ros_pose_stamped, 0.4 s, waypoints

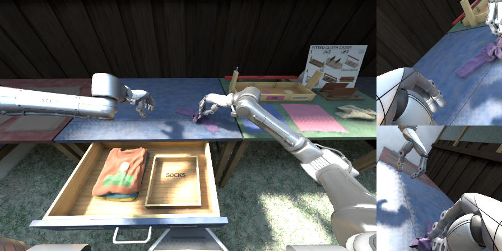R 652 -78 879, 18 38 -91, 50 76 42, 0, tips 18 48 132, 26 59 136, 6 59 135, -11 53 132. L 622 201 908, 10 -4 -99, -93 36 -10, 35, tips 14 -25 135, 25 -76 136, 6 -76 135, -12 -77 132. Base. Head 0 45. Camera 137 0 1302, 70 0 -71, 0 -100 0
right_pose: {position: {x: 0.6521, y: -0.0779, z: 0.8790}, orientation: {x: 0.276, y: 0.936, z: 0.215, w: 0.034}}
right_gripper: {position: 0.0000}
right_thumb: {thumb_x: 0.0183, thumb_y: 0.0476, thumb_z: 0.1319}
right_index: {index_x: 0.0265, index_y: 0.0588, index_z: 0.1357}
right_middle: {middle_x: 0.0061, middle_y: 0.0590, middle_z: 0.1350}
right_ring: {ring_x: -0.0110, ring_y: 0.0528, ring_z: 0.1316}
left_pose: {position: {x: 0.6224, y: 0.2010, z: 0.9082}, orientation: {x: -0.564, y: 0.824, z: -0.044, w: 0.028}}
left_gripper: {position: 0.0351}
left_thumb: {thumb_x: 0.0143, thumb_y: -0.0250, thumb_z: 0.1346}
left_index: {index_x: 0.0252, index_y: -0.0763, index_z: 0.1355}
left_middle: {middle_x: 0.0064, middle_y: -0.0764, middle_z: 0.1353}
left_ring: {ring_x: -0.0118, ring_y: -0.0771, ring_z: 0.1315}
base: {forward: 0.0000, left: 0.0000, turn_left: 0.000}
head: {pan: 0.002, tilt: 0.786}

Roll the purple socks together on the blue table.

right_pose: {position: {x: 0.6603, y: -0.0704, z: 0.9175}, orientation: {x: 0.276, y: 0.937, z: 0.210, w: 0.032}}
right_thumb: {thumb_x: 0.0211, thumb_y: 0.0736, thumb_z: 0.1186}
right_index: {index_x: 0.0213, index_y: 0.0390, index_z: 0.1264}
right_middle: {middle_x: 0.0061, middle_y: 0.0503, middle_z: 0.1304}
right_ring: {ring_x: -0.0110, ring_y: 0.0532, ring_z: 0.1316}
left_pose: {position: {x: 0.6230, y: 0.2013, z: 0.9080}, orientation: {x: -0.566, y: 0.823, z: -0.040, w: 0.029}}
left_gripper: {position: 0.0352}
left_thumb: {thumb_x: 0.0147, thumb_y: -0.0253, thumb_z: 0.1346}
left_index: {index_x: 0.0251, index_y: -0.0756, index_z: 0.1355}
left_middle: {middle_x: 0.0064, middle_y: -0.0756, middle_z: 0.1352}
left_ring: {ring_x: -0.0117, ring_y: -0.0764, ring_z: 0.1314}
base: {forward: -0.0001, left: 0.0001, turn_left: 0.000}
head: {pan: -0.001, tilt: 0.784}
